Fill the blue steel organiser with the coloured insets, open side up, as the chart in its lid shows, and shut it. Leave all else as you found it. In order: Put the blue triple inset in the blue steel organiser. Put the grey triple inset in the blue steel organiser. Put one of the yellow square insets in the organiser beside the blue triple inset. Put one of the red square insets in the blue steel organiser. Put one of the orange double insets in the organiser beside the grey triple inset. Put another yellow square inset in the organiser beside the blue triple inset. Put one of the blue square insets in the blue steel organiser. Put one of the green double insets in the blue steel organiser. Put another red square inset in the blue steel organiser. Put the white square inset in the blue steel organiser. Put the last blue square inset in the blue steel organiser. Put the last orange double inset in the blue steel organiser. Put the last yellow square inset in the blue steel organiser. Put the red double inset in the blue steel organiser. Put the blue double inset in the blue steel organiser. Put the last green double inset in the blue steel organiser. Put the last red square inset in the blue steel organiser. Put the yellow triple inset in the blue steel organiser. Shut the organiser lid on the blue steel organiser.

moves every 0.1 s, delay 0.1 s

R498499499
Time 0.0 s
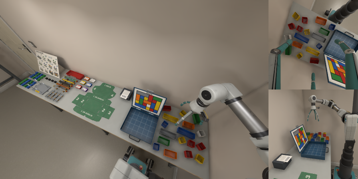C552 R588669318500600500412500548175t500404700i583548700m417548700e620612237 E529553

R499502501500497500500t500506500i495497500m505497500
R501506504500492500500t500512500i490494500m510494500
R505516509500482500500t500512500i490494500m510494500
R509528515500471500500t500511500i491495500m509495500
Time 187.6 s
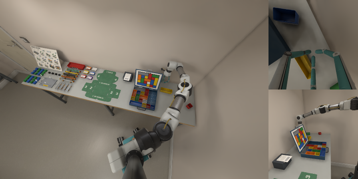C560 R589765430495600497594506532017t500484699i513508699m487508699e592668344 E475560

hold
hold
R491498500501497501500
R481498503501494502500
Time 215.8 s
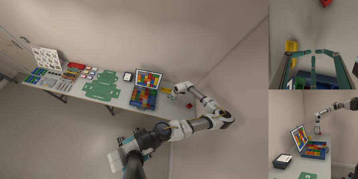C560 R610764369508599510436513424017t500485699i513507700m487508699e630659282 E475560

R579500465500519499500
R579499466500519499500
R577499466501519499500
R569500470501517499500e500501474
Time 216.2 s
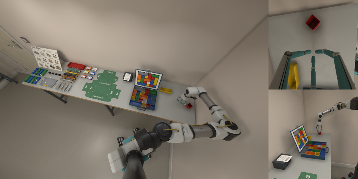C560 R632765360510599508424513437017t500485699i513507700m487508699e631659271 E475560

R558501474501515499500e500506483
R541503482500511499500
R527505488500507500500
R515509493
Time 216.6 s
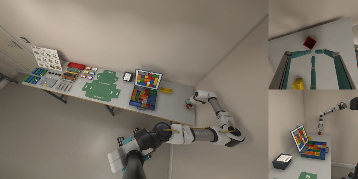C560 R651765352512599507415514450017t500485699i513507700m487508699e631659264 E475560

R508512496
R503513498
R500512500
R499508500
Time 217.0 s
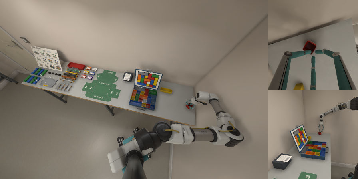C560 R654770350512599507414514451017t500485699i513507700m487508699e631660264 E475560

hold
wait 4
R498499500
R497499501
hold
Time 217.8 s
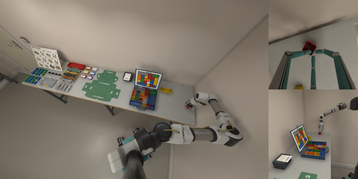C560 R654771351512599507414514451017t500485699i513507700m487508699e631661265 E475560

hold
hold
hold
R498505500
R498511500500501499500
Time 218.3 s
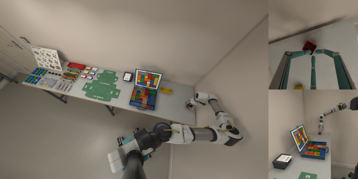C560 R654771351512599507414514451017t500485699i513507700m487508699e631661265 E475560

R498516500
R498516500
R498512499e500509509
hold
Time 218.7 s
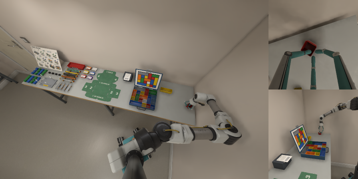C560 R653776351513599507413515452017t500485699i513507700m487508699e631662267 E475560

R499502499
hold
hold
hold
Rt500504500i495497500m503497500
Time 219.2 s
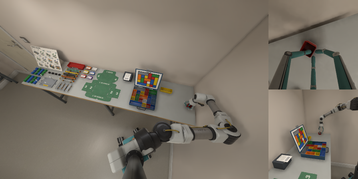C560 R654777351513599507413515452017t500485699i513507700m487508699e631662267 E475560

hold
Rt500504500i495497500m504498500
Rt500504500i495497500m504498500
Rt500504500i495497500m504498500
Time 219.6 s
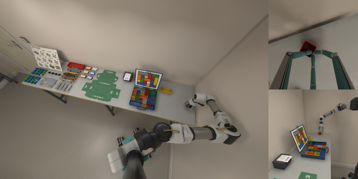C560 R654777351513599507413515452007t500489699i508504700m491505699e631662267 E475560

Rt500499500i499499499m504498500
Rt500499500i501500499m504497500
Rm504497500
Rt500504499i496497499m503498499
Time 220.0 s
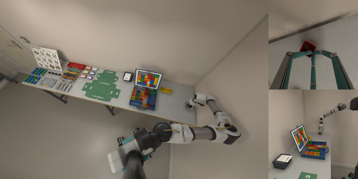C560 R653777351513599507413515452004t500489700i507504699m495503700e631662267 E475560

Rt500510496i487493495m510494494
Rt500516494i480489491m517490491
Rt500516494i480488490m519489490
R498494499t500515494
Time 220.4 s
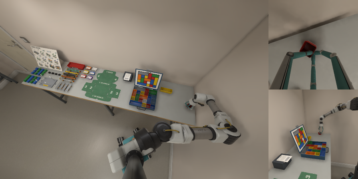C560 R654777351513599507413515452000t500492699i504503699m496503699e631662267 E475560

R498488499
R499474499
R499459500e500493493
R491451503500496500500
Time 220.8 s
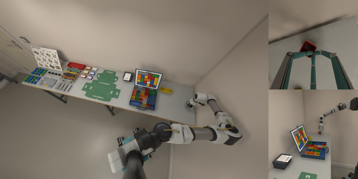C560 R654773351513599507413515452000t500492698i504503699m496503699e631661266 E475560

R478453506499489500500
R461464510498477499500
R446477516498465498500e500496507
R434488519497455497500e500498516
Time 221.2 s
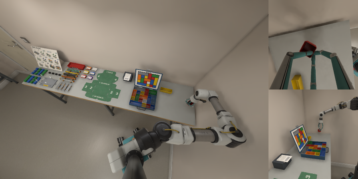C560 R646760353512599508422515440000t500492698i504503699m496503699e631657263 E475560

R426494522497449497500e501501522
R422497523496447497500e500501530
R420498524497447497500e500502534
R419500523497446497500e498503540
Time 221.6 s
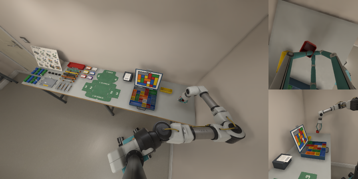C560 R621757361510599511472513405000t500492698i504503699m496503699e631656270 E475560

R419498524498446497500e497504542
R419499523499446497500e495505544
R419499523500446497500e493505546
R420499522501447497500e490506549
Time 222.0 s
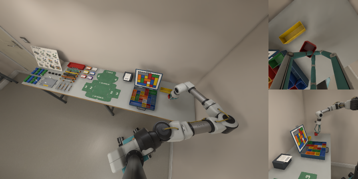C560 R595758369506599514532512406000t500492698i504503699m496503699e630658284 E475560

R420499522502447497500e488506550
R421499522503447497500e485507551
R422499522503447497500
R431499519502452497500
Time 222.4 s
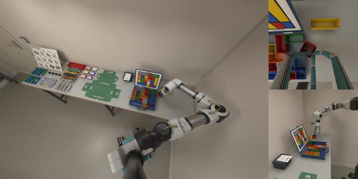C560 R570758377501598519579511440000t500492698i504503699m496503699e626659300 E475560

R444499515502459497500
R460501510501470498500
R473502506501482499500
R483505503501491500500
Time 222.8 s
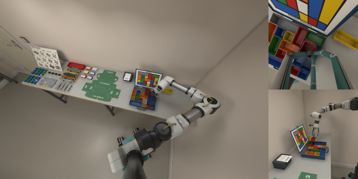C560 R554759381496598519596509474000t500492698i504503699m496503699e621661311 E475560

R490507501
R495508500
hold
hold
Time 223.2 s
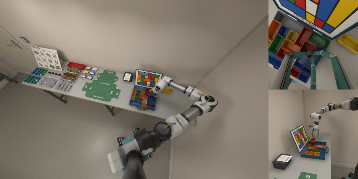C560 R552761382495598519597509477000t500492698i504503699m496503699e620662314 E475560

hold
hold
R500499498500500499500
hold
R500499498501500498500
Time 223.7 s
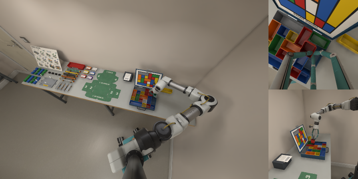C560 R552762382496598519597509477000t500492698i504503699m496503699e620662314 E475560

R500500497502500496500
R500502497503500495500
R500503498
R499505498
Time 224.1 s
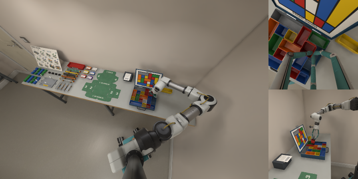C560 R553762382500598522597505477000t500492698i504503699m496503699e619662315 E475560

R500506498
R499506498
R499505499
R499504499
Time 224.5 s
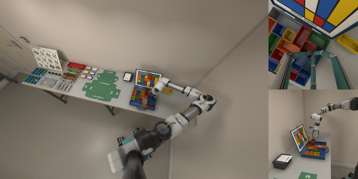C560 R553764382500598522597505477000t500492698i504503699m496503699e619662315 E475560

R499504498
R499503498
R499503498
R500505500498500501500
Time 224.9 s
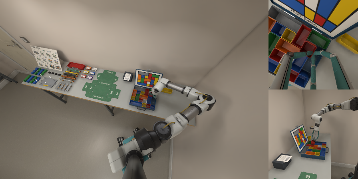C560 R553766382500598522597505477000t500492698i504503699m496503699e619663316 E475560

R501508503494500502500
R501508504493500502500
hold
R499502500497500501500
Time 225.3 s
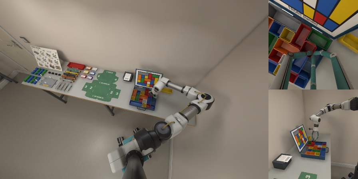C560 R553769383499599516597505477000t500492698i504503699m496503699e617663318 E475560

hold
hold
hold
hold
hold
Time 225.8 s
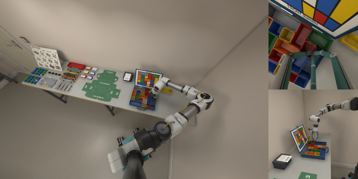C560 R553769383498599515597505476000t500492698i504503699m496503699e617663318 E475560

hold
R500498497
R501498497
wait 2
R499499498
hold
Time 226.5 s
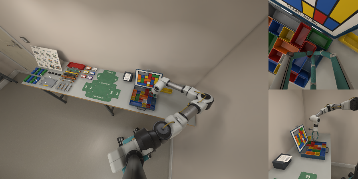C560 R553769382498599515597505476000t500492698i504503699m496503699e617663318 E475560

hold
R499506501495500501500
R499514504491500502500
R499518504491500502500
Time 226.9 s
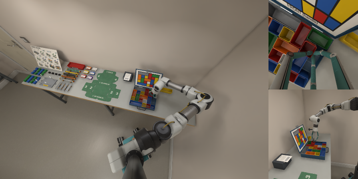C560 R553771383497599511597505476000t500492698i504503699m496503699e616664320 E475560

R498517503
R498511501
R498506499
hold
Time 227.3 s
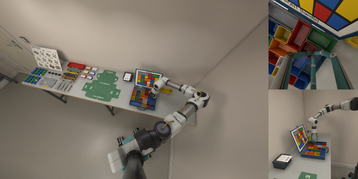C560 R553776383496600506597505476000t500492698i504503699m496503699e614665323 E475560

R499501499
hold
hold
Rt500511496i485491493m514491493
Rt500504499i495497498m505497498
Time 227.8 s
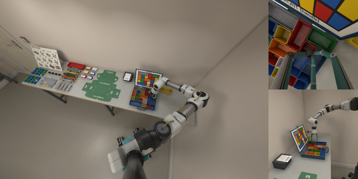C560 R553776383496600506597505476003t500490699i505504699m494504699e614666323 E475560

Rt500499500i501500500m499500500
Rt500499500i501500500m499501500
Rt500498500i501501500m499501500
Rt500498500i502501500m498501500
Rt500495500i506503500m495503500
Rt500495500i506503500m494503500
Rt500497500i505502500
hold
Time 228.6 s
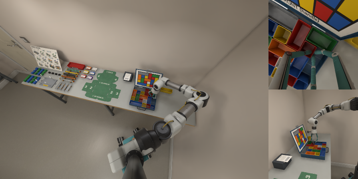C560 R553776383496600506597505476015t500485699i511507699m489507699e614666323 E475560

Rm499500500
R500494498t500501501
R501487498
R501474498
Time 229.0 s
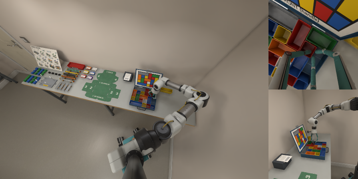C560 R553775383496600506597505476016t500485700i513507699m487507699e614665322 E475560

R503464498500502500500
R513466500499510500500
R527475501499521500500
R539486503498533500500
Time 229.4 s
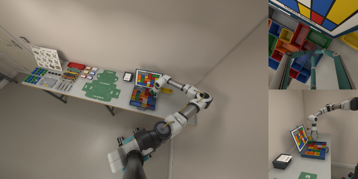C560 R557766383497600506594505467016t500485700i513507699m487507699e617663318 E475560

R547492504498543500500
R550496506498549499500
R551497509498552499500
R551498515498553499500
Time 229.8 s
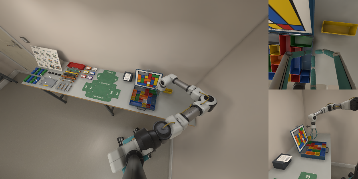C560 R572764386499600504567504426016t500485700i513507699m487507699e620662313 E475560

R550499523498553500500
R545499530498553500500
R540499533498552501500
R537499527498548501500
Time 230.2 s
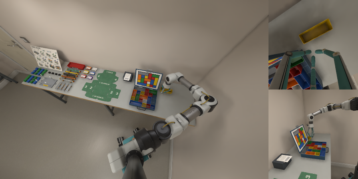C560 R585764393500600502522502402016t500485700i513507699m487507699e620662313 E475560

R536500517499541500500
R528502507500530500500
R520505501500520500500
R511509498
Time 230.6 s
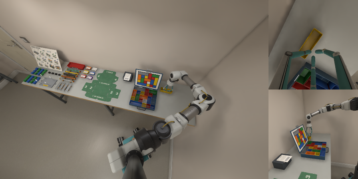C560 R597765399500600500476500403016t500485700i513507699m487507699e618663316 E475560

R505512498
R501513498
R500512498
hold
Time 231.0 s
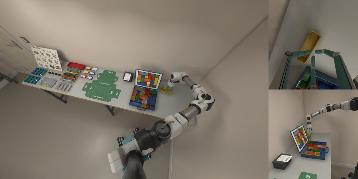C560 R598769398500600500472500404016t500485700i513507699m487507699e618663317 E475560

hold
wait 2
R499499499
hold
R499502499
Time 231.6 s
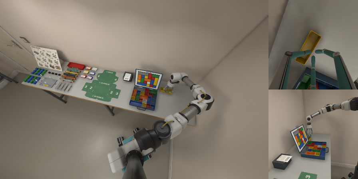C560 R598771398500600500472500404016t500485700i513507699m487507699e617664317 E475560

R498507499
R498512499
R498515499
R499513498
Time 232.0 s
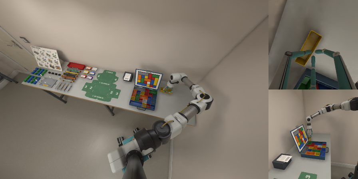C560 R598774399500600500473500404016t500485700i513507699m487507699e616665318 E475560

hold
hold
hold
hold
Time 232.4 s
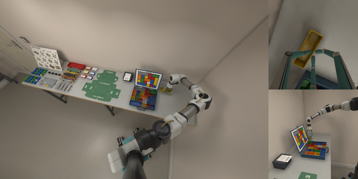C560 R598777398500600500472500404016t500485700i513507699m487507699e616665319 E475560

Rt500503500i498499501m501499501
Rt500505500i496498501m503498501
Rt500505500i496498500m504498500
Rt500505500i495497500m505497500
Rt500506500i495497500m505497500
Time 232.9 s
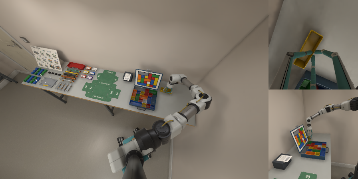C560 R598777398500600500472500404007t500491700i509505700m491505700e616665319 E475560

Rt500501500i495497500m505497500
Ri500499499m506496499
Rt500508497i492494496m508495496
Rt500516494i485491493m513491493
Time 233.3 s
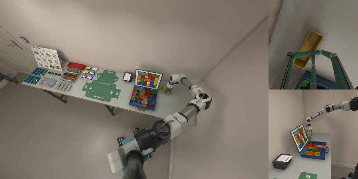C560 R598777398500600500472500404002t500491700i506504700m495504700e616665319 E475560

Rt500521492i479487490m518488490
R499497499t500519492m518487490
R499488499i481486490
R499475499t500517493
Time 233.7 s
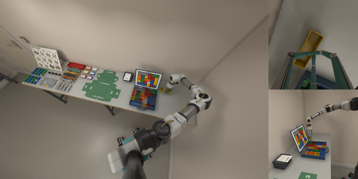C560 R598777398500600500472500404000t500494699i504504699m496504699e616665319 E475560

R499454498m517486491
R498439495501498500500
R496445484500488499500
R494461470500477498500
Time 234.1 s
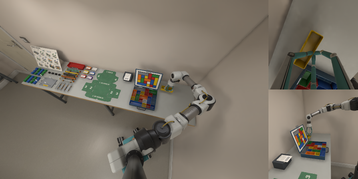C560 R598761397500600500476500403000t500493699i504504699m496504699e619661313 E475560

R490479457500464497500
R486490450500455497500i482485490
R476496450499449497500
R465498455499446497500m516485491e508495481
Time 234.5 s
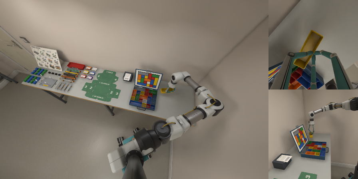C560 R594756384503600502520501402000t500493699i504504699m496504699e624657303 E475560

R452499464500446497500e504501491
R444499472501446498500
R440499478501446498500
R441499480501447498500
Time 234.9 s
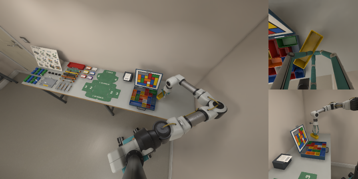C560 R580756375505600504566500425000t500493699i504503699m496503699e625657301 E475560

R449500484501453498500
R461500487501462499500i483485491m516485491
R473501490500474500500
R481503493500485500500
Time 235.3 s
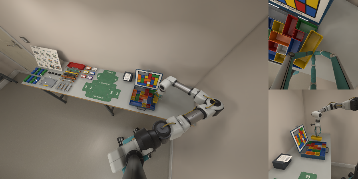C560 R564757370504600508595498469000t500493699i504503699m496503699e623659306 E475560

R488506495
R492508497
hold
R498503498
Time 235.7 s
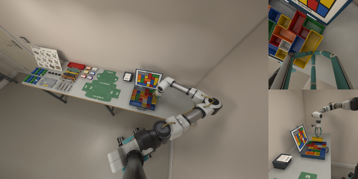C560 R561759370504600508597498475000t500493699i504503699m496503699e622659308 E475560

hold
Rt500518493i484485491m515485491
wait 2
R500501499
R500503499500500501500
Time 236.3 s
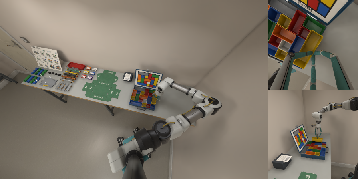C560 R561760370504600508597498475000t500493699i504503699m496503699e622659308 E475560

R500505499
R500506499i484484491m514484491
R500505499
R499505499
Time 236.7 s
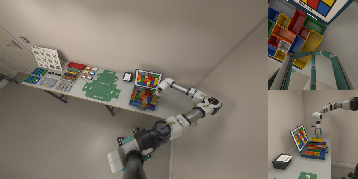C560 R561762370503600508597499475000t500492700i504503699m496503699e622659309 E475560

R499504499i480488490m519489490
R498503499
R498502499
R498502499
